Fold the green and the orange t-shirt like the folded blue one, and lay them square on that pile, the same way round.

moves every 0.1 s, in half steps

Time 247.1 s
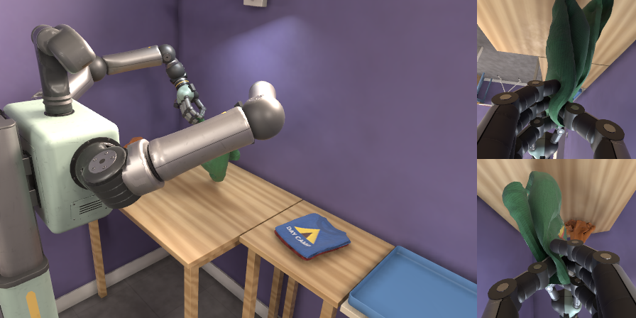C526 R503626560451568554422494437001t500494643i523502644m500512647r477504644e522570442 L474626594548567444572506569002t500506643i523495645m500487648r477498644e373582592

R526526552504490494500 L513526545508498498500
R522526545504490494500 L513526538505500497500
R516530532504492494500 L509528527505500497500
R510530520504492494500 L504530516507500496500
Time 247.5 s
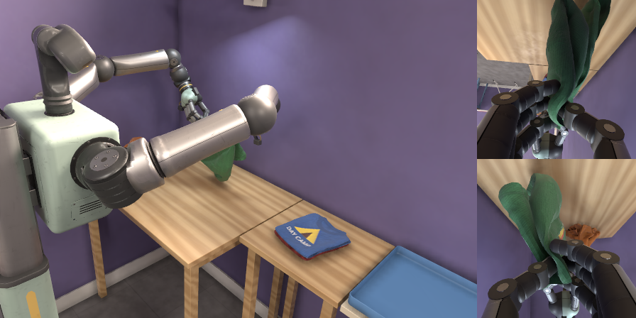C526 R508632571450569552427498432001t500494643i523502644m500512647r477504644e519573455 L477632603550569447572502570002t500506643i523495645m500487648r477498644e380582591

R503530505504492494500 L498532505507502496500
R496530496503492492500 L494532496507504496500
R492536488503492492500 L489536487507506496500
R488540486505492493500 L488540486507508496500
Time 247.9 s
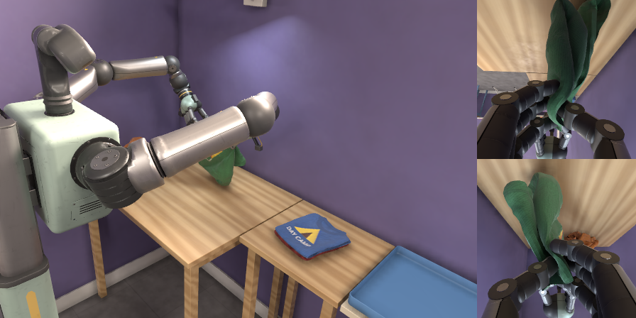C526 R508640571450570550431503427001t500494643i523502644m500512647r477504644e519575457 L476640603550570450574496568002t500506643i523495645m500487648r477498644e377587592

R487544482507490492500m500489496e504508498 L486542485509510496500
R486544480506490490500e504506498 L484544481511512495500
R481542480505490488500 L481542480510512493500
R481542480506488490500 L479544481510514493500
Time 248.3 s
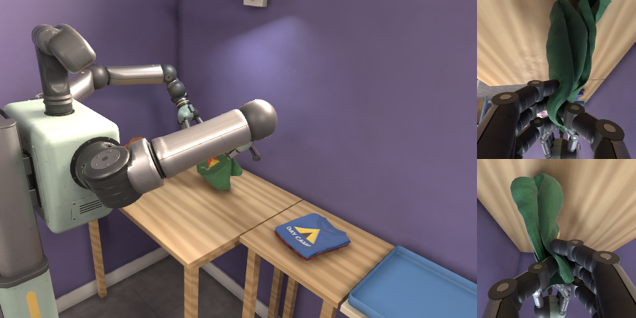C526 R504650568451572550438512423001t500494643i523502644m500512648r477504644e521577456 L473650600549572450579488561002t500506643i523495645m500487648r477498644e372591594

R480542479508486489500 L479542479512516492500
R479542477509484487500 L478542478513516489500
R475542472513480485500 L473542473514520488500
R472542471514478484500e510520488 L470542472515522486500
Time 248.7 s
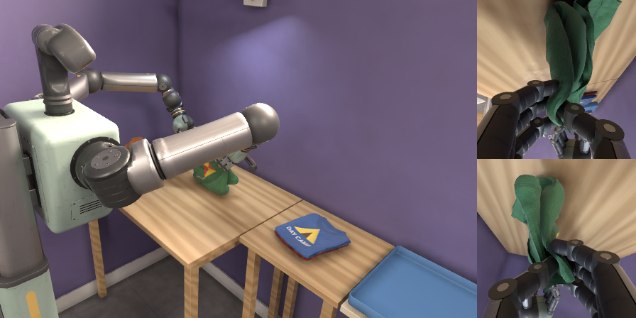C526 R500660564452572549450523417001t500494643i523502644m500512648r477504644e522579454 L469660595548573451584477548002t500506643i523495645m500487648r477498644e365596595

R469542469515476481500e512526487 L469542469517524485500
R467542465515474481500e513528485 L468542467518528482500
R467542465516472483500e511524486 L465540466518528482500
R464542464518472482500e511524486 L462542465518528482500
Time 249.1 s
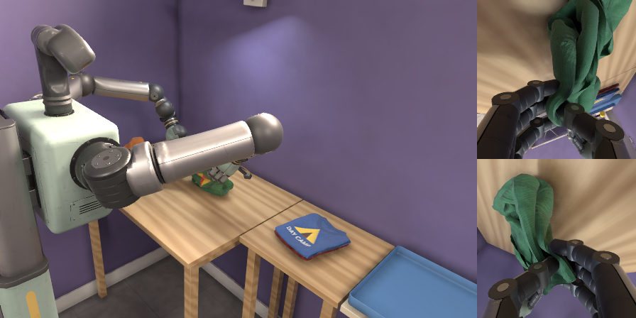C526 R493670557452573549470539413000t500494643i523502644m500512648r477504644e525584450 L462669589548573451588461527002t500506643i523495645m500487648r477498644e357599595

R464538464517472480500e511526486 L465538466518528482500
R464534464517474480500 L465534466518526482500
R468530467516476483500e507520487 L465532466516524483500
R468528467514476484500e507522487 L466528468514524484500
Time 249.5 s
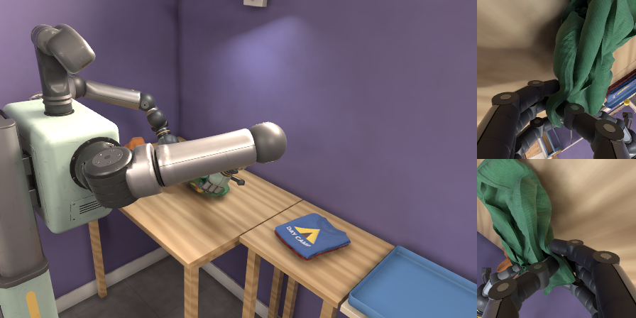C526 R486678550453573549494553415000t500494643i523502644m500512648r477504644e527588446 L455678582548573451585447504002t500506643i523495645m500487648r477498644e349602594

R470526468513478487500e507522487 L469524469515522486500
R469522469513480487500 L469522469513522487500
R469520469513480487500e506516486 L469520469513522487500
R469518469513478485500e506524486 L469518469513522487500
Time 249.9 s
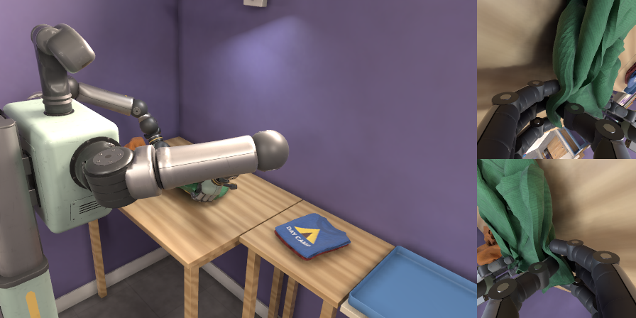C526 R479683543453573549513561422000t500494642i523502644m500512648r477505644e528592443 L448683575548573451578439484002t500506643i523495645m500487648r477498644e342603593

R470518468513478485500e504520489 L470518471513520487500
R470518468513480487500e504510489 L469516469513520487500
R472516471513482489500 L470514471512518487500
R473512473511484490500e503514492 L473512473510518488500
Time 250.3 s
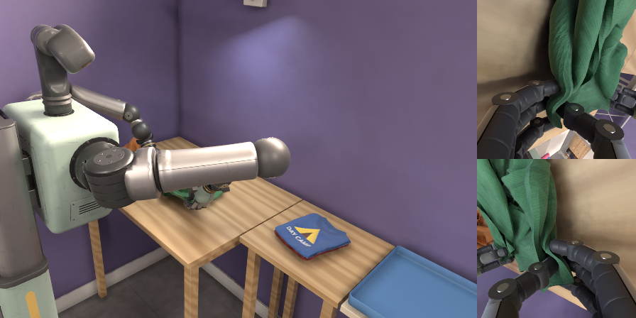C526 R473687537453573549531566432000t500494642i523502644m500512648r477505644e529594440 L442687569548573451568434467002t500506643i523495645m500487648r477498644e336605592

R473512473508484489500e504524489 L474514475509516491500
R476510474507488492500 L474510475507512492500
R476508474508490494500 L474508475508510494500
R475506477506492495500 L477506476506508495500
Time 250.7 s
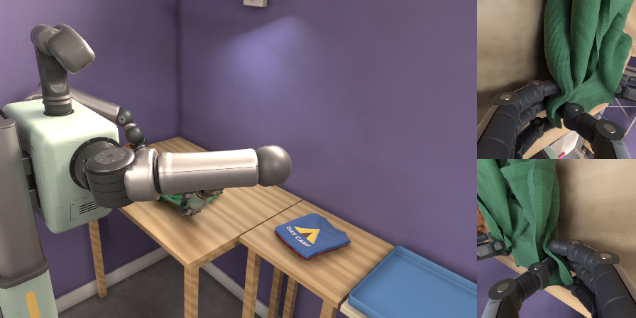C526 R467690532452573549541568439000t500494642i523502644m500512648r477504644e530598437 L436690564548573451560432457001t500506643i523495645m500487648r477498644e332606590

R478506478504492496500 L477506476504508496500
R480506479504494496500 L479506479504506496500
R484504481503496496500 L484502486503504496500
R488502486501496497500 L489502487502504499500
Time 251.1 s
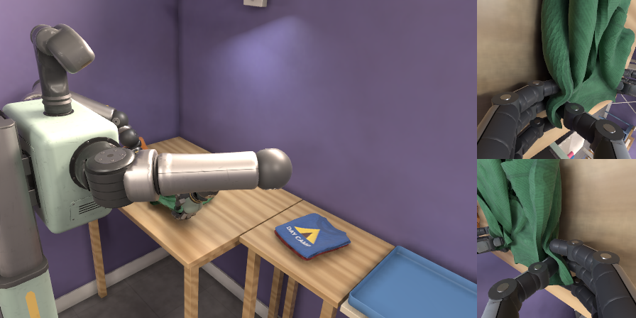C526 R463691528453573549546568443000t500494642i523502644m500512648r477504644e530599436 L432691560548573451555432452001t500506643i523495645m500487648r477498644e328606589

R494500492 L494500492
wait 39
Lm500511496
Rt500504498i500502501m500491497r500501500 Lt500496498i500500499m500509497r500498501
Rt500498501i500506502m500496498r500504501 Lt500502500i500496501m500505498r500494502
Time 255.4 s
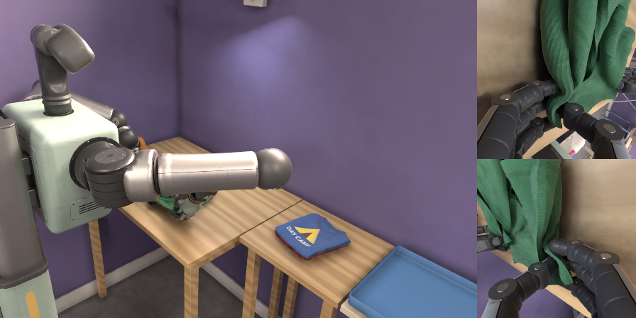C526 R462691527452573549547568444001t500494643i523502644m500512648r477505644e530599436 L431691559547573451555432451002t500506643i523495645m500487648r477498644e328606589

Rt500494502i500509502m500498499r500506502 Lt500507502i500494502m500503499r500491503
Rt500493502i500507502m500499499r500506502 Lt500507502i500494502m500502499
Rt500493502m500499499 Lt500506502i500495501m500502499
Rt500494502i500503501m500500499r500503501 Lt500505501m500501499
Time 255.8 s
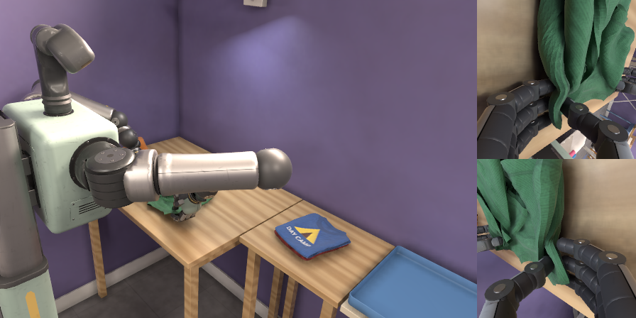C526 R462691527452573549547568444006t500488644i523510646m500511647r477510646e530599436 L431691559547573451555432451006t500512645i523489647m500488647r477490646e327606588

R501500497t500495500i500504500m500503499r500504500 L499500498t500504500i500496500m500497499r500496500
Rt500497500i500504500m500503500 Lm500497500
hold
Ri500502500m500502500r500502500 Lm500498500r500498500
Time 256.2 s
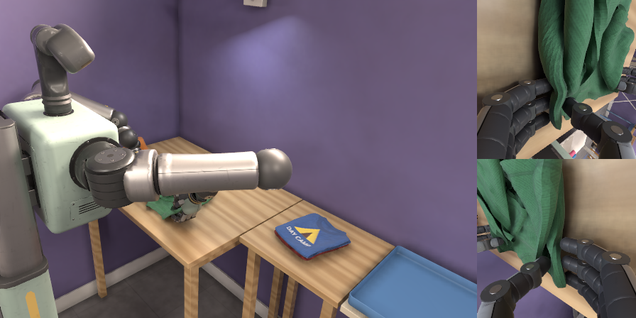C526 R463692527452573549547568444012t500484645i523514646m500514646r477514646e530599436 L431692559547573451555432451012t500516645i523486647m500486646r477486646e327606588

R499500498t500497500i500504500m500504500r500504500 Lt500504500i500497500m500496500r500496500
Re501510497 L499500498i500497500
Lt500503500
hold
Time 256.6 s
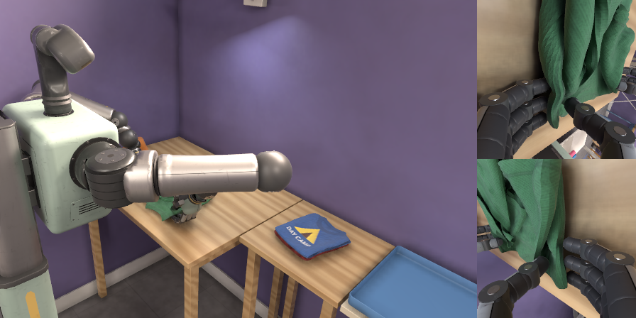C526 R463692527452573549547568444018t500482645i523517646m500517646r477517646e530601436 L431692559547573451555432451018t500519645i523483647m500483646r477483646e328607589

Rt500496500i500504500m500504500r500503500 Lt500504500i500496500m500496500r500496500
Rr500503500
R500500496
Ri500501500 L497498499r500499500
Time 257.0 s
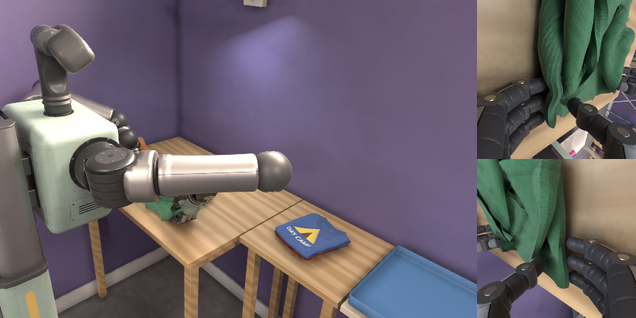C526 R463692527453573549547568444025t500478645i523521646m500521646r477520646e530601435 L431692559547573451555432451025t500522645i523480647m500479646r477479646e327607588

Rt500496500i500503500m500504500r500504500 Lt500504500i500496500m500497500r500497500
Ri500503500 Lm500497500r500497500
L500500500
Rm500501500
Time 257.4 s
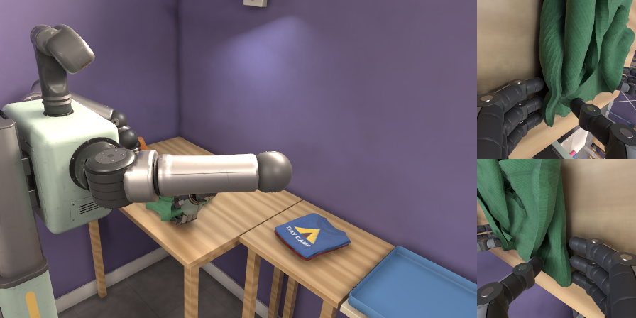C526 R463692527452573549547568444031t500475645i523523647m500524646r477524646e530601435 L431692560547573451555432451031t500525645i523476647m500477647r477477647e327607588

hold
R501498497t500498500i500501500m500501500r500501500 Lt500501500i500499500m500499500r500498500
R504498494 L496496500
R508496489i500502500r500502500 L491494504503500501500t500502500i500498500m500498500
R513494485499500498500m500502500 L487492511504500503500r500499500
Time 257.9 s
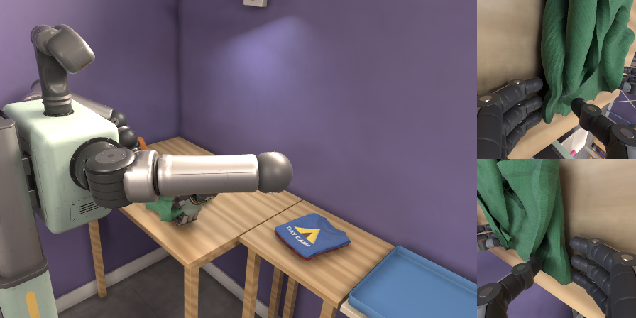C526 R464692526452573549547568444034t500473645i523525647m500525646r477525647e530601434 L430692560547574452555433451033t500526645i523475647m500476647r477475647e326606588

R515492481t500499500i500502500 L485492514504500504500m500498500r500499500
R519490479498500496500t500498500i500502500m500502500r500502500 L483490515507500505500t500502500i500499500m500498500r500498500
R520490477496500497500 L482488518508500507500i500499500e497484499
R517486480496500497500t500498500i500502500m500502500r500502500 L484486517508500507500t500502500i500498500m500498500r500498500
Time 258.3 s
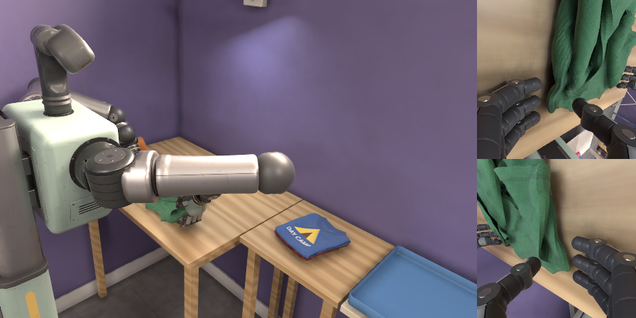C526 R468690522454575547549566443037t500472645i523527647m500527647r477527647e531598429 L426690564544578455558437448037t500528645i523474647m500473647r477473647e324605587

R513484485496500496500 L485484514509500509500
R513478489494504496500 L487478511510500511500
R513470494488510499500t500499500 L491470509510502511500
R513460500484518499500 L491460509513502512500
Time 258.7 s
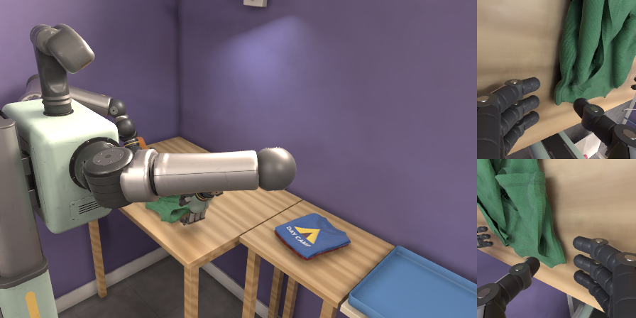C526 R471685520457579545548562437040t500471645i523528647m500528647r477528647e530594427 L423686567538584461562445444040t500529645i523472647m500472647r477472647e324602587

R516450505479524499500 L494452510516500514500
R517444507475528499500 L496446509516500514500
R518442509471530501500e485438532 L496444509514500515500
R518446509474528502500 L497448508514500515500
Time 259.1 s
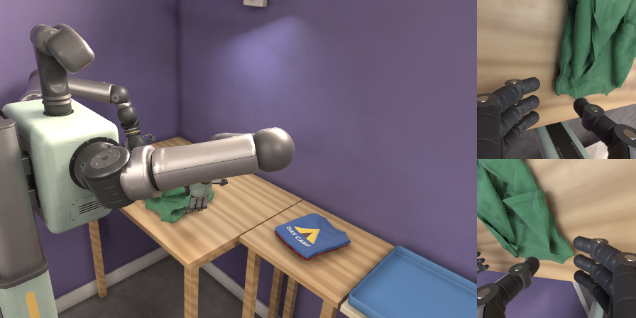C526 R475674521466586538533548419040t500470645i523528647m500528647r477528647e528582431 L422675570529591471567459438040t500529645i523472647m500472647r477472647e328597588

R516450510479526502500 L499452507513500513500
R512462505483520502500 L499464503509500509500
R508476503489512501500 L498476501505500506500
R503488501496506500500
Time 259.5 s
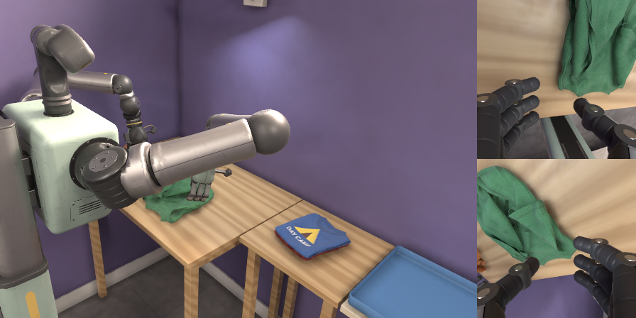C526 R477666523470590531520538409040t500470645i523528647m500528647r477528647e525575435 L421667572522595478570469436040t500529645i523472647m500472647r477472647e332592589

L499496498
R499498498
R499498498500500500500
hold
Rt500501500 Lt500499500i500501500m500501500r500501500
R496500497499502498500i500499500m500499500r500499500 L500498496501496502500
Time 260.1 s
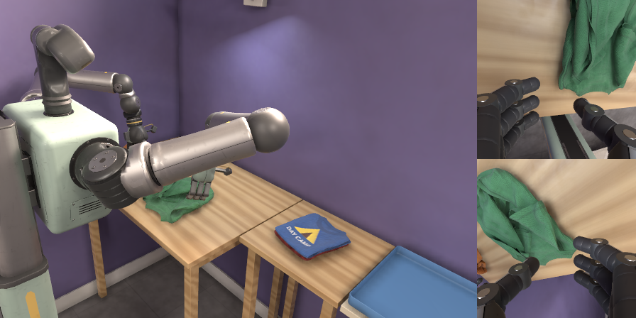C526 R478666523470591531519537409040t500470645i523528647m500528647r477528647e525575435 L421667572522595478570469436040t500529645i523472647m500472647r477472647e332592589

R495502498498508496500i500498500m500498500 L501500493501490502500i500502500m500502500
R490502498496514497500t500504499r500498500 L501502488501480502500t500496499i500502499r500502499e502494499
R485504496496518496500t500502500m500499500 L502502486502470504500t500498500i500502500r500502500
R482506496495524494500t500503500i500499500m500499500 L503502483502464504500t500497500m500502500
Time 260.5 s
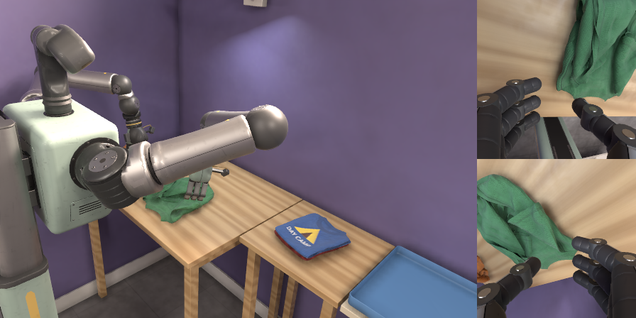C526 R476667523476592531511534407036t500473645i523526647m500527647r477526647e524574438 L422668570523596482579471447036t500527645i523474646m500474647r477474646e332591589

R480506496493528495500t500506498i500497499m500497499r500497499 L502506481500458504500t500499500
R478508496492530493500t500501500i500499500m500499500r500499500 L501506479501454506500t500498500i500501500
R476510496492532493500t500504499i500497500m500498500r500498500e479480553 L503506479501452506500t500499500i500502500m500501500r500502500
R476512496492532493500t500499501i500500501m500500501r500500501 L504508478501450506500t500497500m500501500
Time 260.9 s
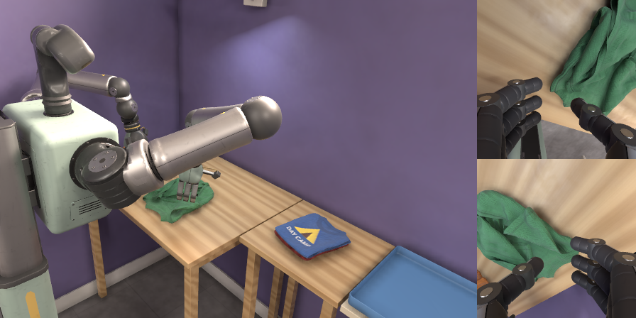C526 R471669522487595529491528405032t500476644i523525646m500525646r477525646e521571447 L422669566523597490594475476033t500526645i523475647m500475647r477475647e335591590

R479512497490532494500t500501500i500499500r500499500 L504510478501452506500t500499500m500501500
R479512497491530496500t500505499i500497499m500497499r500497499 L504510480501456506500t500498500i500501500m500501500
R481512498493528495500t500500501i500499500m500499500r500499500 L504508482501460506500t500500501m500501500r500501500
R482514496492526497500t500499501m500498500r500499500 L504510482500464504500t500501500
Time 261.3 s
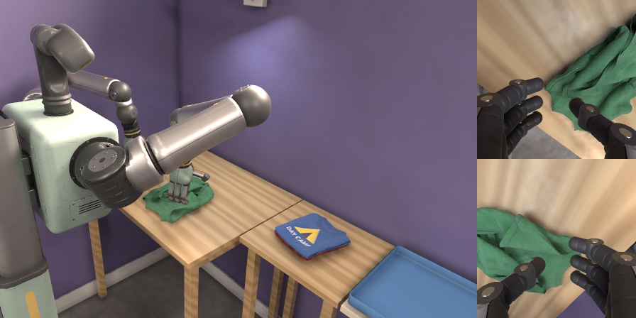C526 R467672522498597525471523407028t500478644i523523646m500523646r477523646e516569459 L423672563521598497597479508030t500524645i523477647m500476647r477476647e342589592

R483516497493526499500i500500501 L504514482500464504500t500501500i500501500m500501500r500501500e542486504
R483520497493526499500t500499500i500499500r500499500 L504518482501464506500t500500499e547486505
R481522498493526499500i500499500 L507520483501462506500t500499500e555496506
R483524497492528497500 L507524483501462506500e555500506
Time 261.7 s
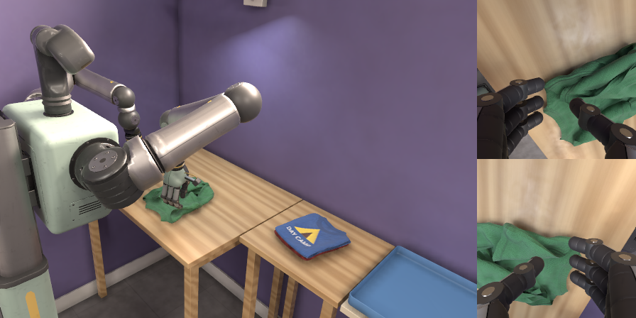C526 R464676522503598519453518413029t500476645i523523647m500523647r477523646e511570468 L424676560517599503592483534030t500525645i523477647m500477646r477477646e352587593

R483526497492528497500m500499500 L505526484500462504500m500501500r500501500e556496501
R483526497493526499500 L505526484502464504500t500497500i500502500m500502500r500502500e554494500
R483522497494524501500 L505522484502466504500t500499500i500501500m500501500r500501500
R487520496496522500500 L504520487500472504500
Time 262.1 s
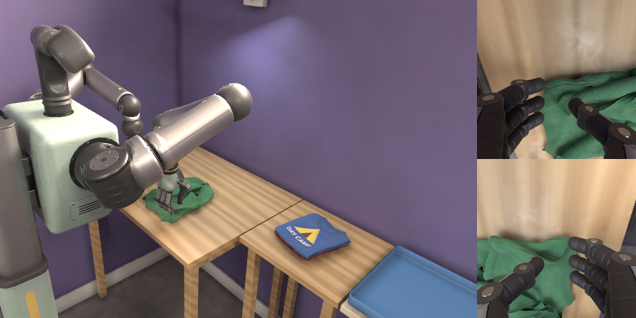C526 R460682522507599512437514424028t500476645i523523647m500522647r477523646e506573477 L426682557512599507580486558027t500523645i523478647m500478646r477479646e363587594

R489516496497518499500t500501500i500499500r500499500 L504516489500476504500
R492514497497512499500e487506520 L502514490501482502500e530500498
R495508498497508499500 L501508493501490502500e522490496
L500502496500496500500
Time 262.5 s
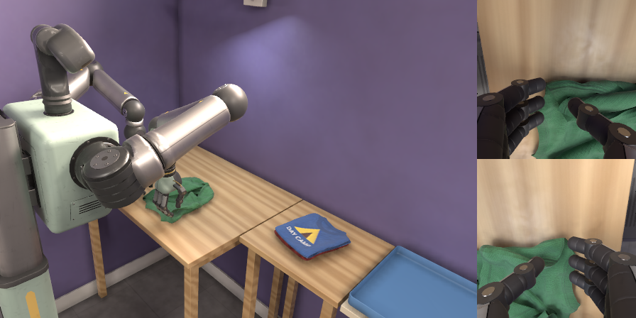C526 R458685522509599509429513431028t500477645i523522647m500522647r477522646e503575481 L426685555509599509572488569027t500523645i523479647m500478646r477479646e370586593

R498500496 L501498497
L501498497500500500500
hold
R501500497
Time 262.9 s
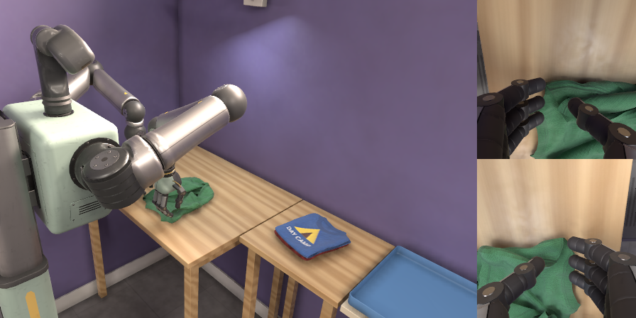C526 R458685522509599509429513431027t500477645i523522647m500522647r477522646e503575481 L426685555509599509571488569027t500523645i523479647m500478646r477479646e370586593

R501506497500494500500 L498504496
R498514496500488500500i500499500m500499500 L498512496
R497522495500482500500 L498524496500502500500m500501500
R498528496500476500500 L498530496500504500500
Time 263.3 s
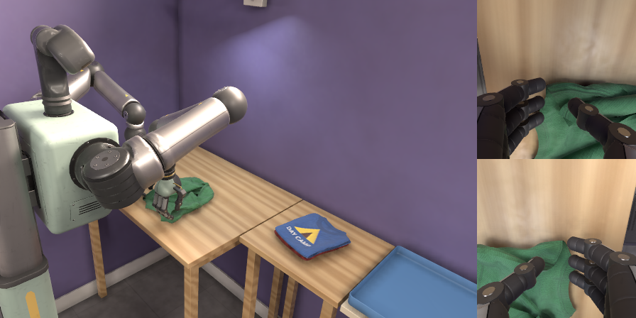C526 R458688522508599509435512425027t500477645i523521647m500521647r477522646e503577482 L426688555509599508572488569027t500523645i523479647m500478646r477479646e370588593

R498534496500472500500 L497534495500504500500
R497534495500472500500t500501500m500499500r500499500 L497534495t500499500i500501500r500501500
R497528495500478500500t500503500i500498500 L497528495502502499500t500497499i500502500m500501500
R500518496502484499500t500501500m500499500 L500518496t500499500i500501500
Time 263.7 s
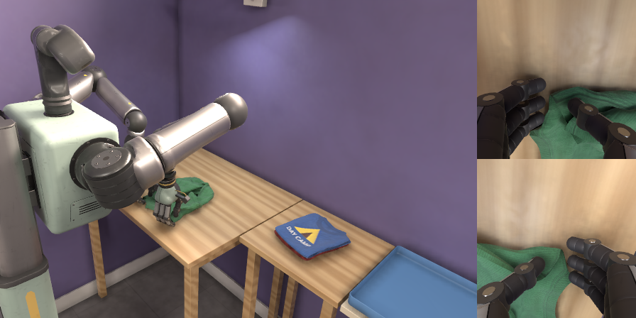C526 R458696521507599510450512414025t500478645i523521647m500521647r477521646e504582483 L426696555509599508573488567025t500522645i523479647m500479646r477479646e372593594

R501508497i500499500r500501500 L501508497500502500500m500500501
R503506501501498502500t500504499i500498500m500498500r500499500 Lt500495499i500502500m500502500r500502500
R504508503t500508497i500496499m500497499r500497499 L504508500t500490497i500504499m500504499r500504499
R504508504 L505508502t500487496i500506499m500505499r500505499
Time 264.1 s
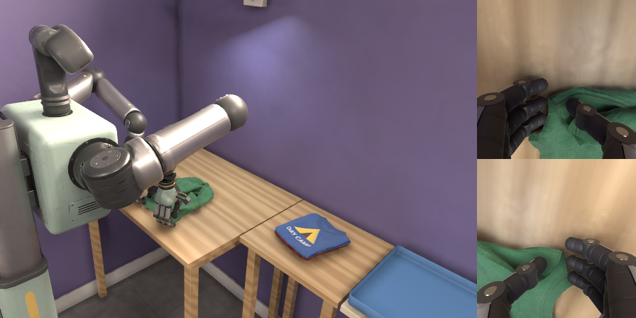C526 R457696521505599511454512412020t500481644i523518646m500518646r477519646e505582483 L426696554509599508574488566019t500519644i523482646m500482646r477482645e372594594

R505508506t500510497i500495499m500495499r500495499 L507508505m500505499r500505499
R505506506t500508497i500496499m500496499 L505506506t500493498i500504500m500504500r500504500
R504506504m500496500r500496500 L504506504t500495499i500504500m500504500r500504500
R504504504t500505499i500497500m500496500r500497500 L504506504t500496499m500504500
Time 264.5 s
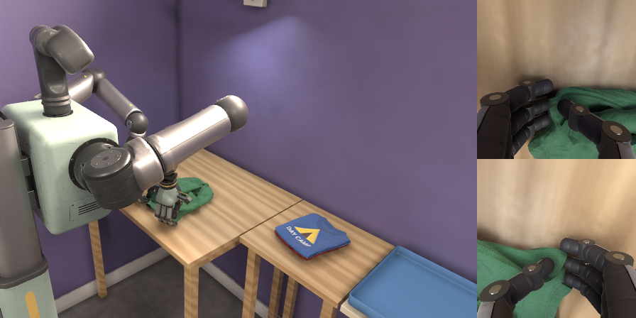C526 R458697522505599511454512412007t500489641i523513644m500514644r477515644e505583483 L427697555509599508574488566006t500510641i523488645m500487644r477487644e372594594

R504504504r500497500 L504504504t500496499i500503500r500503500
R504504503t500503499i500497500 L504504504t500496499m500504500
R504504503t500503499m500497500r500498500 Li500502500r500502500
Rt500503499i500498500r500498500 Lt500496499i500502500r500502500
